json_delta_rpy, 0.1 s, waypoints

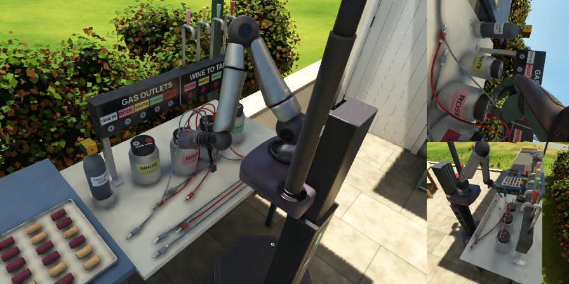R 406 167 254, 58 -53 -62, 66 75 -2, 20, tips 15 29 124, 24 64 125, 6 64 125, -10 40 66, -22 39 59. Base. Camera -288 766 993, 53 -57 -62, -70 -71 5

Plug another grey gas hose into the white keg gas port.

{"arm": {"position": {"x": -20.5, "y": 61.7, "z": -18.0}, "rotation": {"roll": 8.0, "pitch": 9.1, "yaw": -10.9}, "grip": 0.20, "index": {"index_x": 0.5, "index_y": 0.6, "index_z": 0.6}, "middle": {"middle_x": 0.0, "middle_y": 0.2, "middle_z": 0.1}, "ring": {"ring_x": 0.0, "ring_y": 0.0, "ring_z": -0.2}, "little": {"little_x": 0.2, "little_y": 0.0, "little_z": 0.1}}, "base": {"forward": -0.1, "left": 0.2, "turn_left": 0.0}}
